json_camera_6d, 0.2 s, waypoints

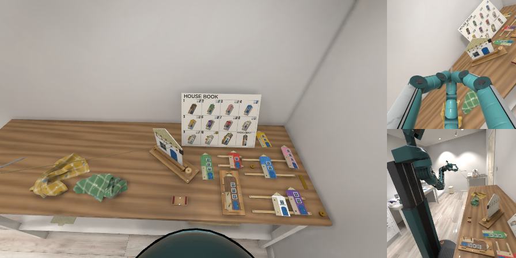R -408 92 302, 37 -42 83, 22 91 36, 0, tips 0 -9 153, 6 4 152, -7 4 151. Base. Camera 755, 0 -69 -72
{"arm": {"position": [-0.408, 0.092, 0.302], "rotation": [0.901, -0.045, -0.431, 0.217, 0.908, 0.359], "gripper": 0.000, "thumb": [0.000, -0.009, 0.153], "index": [0.006, 0.004, 0.152], "middle": [-0.007, 0.004, 0.151]}, "base": [0.000, 0.000, 0.000]}

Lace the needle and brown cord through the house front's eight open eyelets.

{"arm": {"position": [-0.431, 0.092, 0.267], "rotation": [0.914, -0.049, -0.404, 0.218, 0.898, 0.383], "gripper": 0.000, "thumb": [0.000, -0.003, 0.151], "index": [-0.001, -0.001, 0.148], "middle": [-0.002, 0.001, 0.149]}, "base": [0.000, 0.000, 0.000]}
